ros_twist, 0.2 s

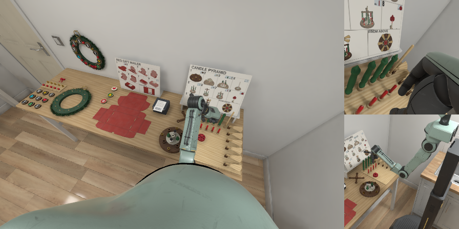R 646 -47 209, 6 4 -100, 46 -89 0, 15, tips 19 32 149, 20 80 150, 8 52 89, -13 48 80. Base. Camera 100 23 936, 57 18 -80, 30 -95 0

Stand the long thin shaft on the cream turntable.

twist: {linear: {x: 0.127, y: -0.183, z: 0.074}, angular: {x: -0.04, y: 0.09, z: 0.04}}
gripper: {position: 0.015}
thumb: {thumb_x: 0.000, thumb_y: 0.000, thumb_z: 0.000}
index: {index_x: 0.000, index_y: 0.000, index_z: 0.000}
middle: {middle_x: 0.000, middle_y: 0.000, middle_z: 0.000}
ring: {ring_x: 0.000, ring_y: 0.000, ring_z: 0.000}
cmd_vel: {linear: {x: 0.000, y: 0.000}, angular: {z: 0.00}}
